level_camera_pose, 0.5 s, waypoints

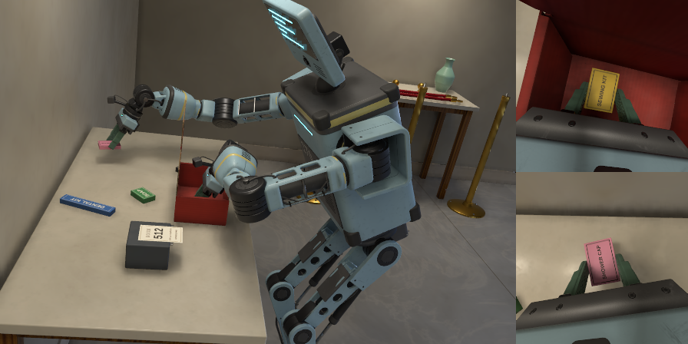R -425 751 1741, -48 86 -19, -37 0 93, 49. L -82 798 1454, -46 88 -4, -10 -1 100, 49. Base. Camera 1627, 6 41 91, 99 -15 0
R394688685452586481463500593049 L479699613454588496490499600049 B500500500

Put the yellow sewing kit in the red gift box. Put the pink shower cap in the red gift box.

R394688685452586481464500593046 L478702613453588497491499600046
